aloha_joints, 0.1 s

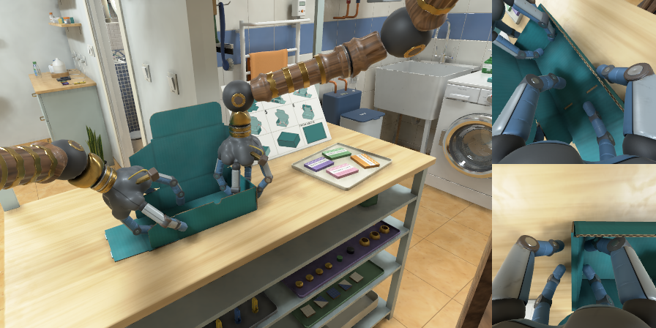R joints 38 50 -105 84 51 -74 15, 613 -106 887, 0 0 -100, 74 67 0, 59, tips 0 -39 179, 39 0 179, 0 39 179, -40 0 179. L joints 57 47 -106 76 96 -53 7, 619 117 907, -2 -68 -73, -100 3 0, 145, tips 0 70 179, 35 0 179, 2 -95 181, -43 -1 179. Torso joints 624. Base. Camera -68 329 1377, 75 -49 -44, -57 -82 -4
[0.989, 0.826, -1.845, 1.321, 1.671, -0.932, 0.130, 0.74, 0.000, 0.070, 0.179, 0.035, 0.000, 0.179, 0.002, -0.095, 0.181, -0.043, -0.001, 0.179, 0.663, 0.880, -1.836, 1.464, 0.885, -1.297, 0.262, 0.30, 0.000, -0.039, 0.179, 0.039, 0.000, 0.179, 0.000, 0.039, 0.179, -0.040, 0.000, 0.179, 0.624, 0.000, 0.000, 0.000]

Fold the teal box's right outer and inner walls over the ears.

[0.989, 0.811, -1.832, 1.296, 1.695, -0.940, 0.093, 0.67, 0.000, 0.064, 0.178, 0.035, 0.000, 0.179, 0.000, -0.088, 0.183, -0.053, -0.002, 0.181, 0.666, 0.883, -1.834, 1.472, 0.887, -1.303, 0.263, 0.22, 0.000, -0.029, 0.179, 0.039, -0.001, 0.179, 0.000, 0.029, 0.179, -0.029, 0.000, 0.178, 0.623, 0.000, 0.000, 0.000]
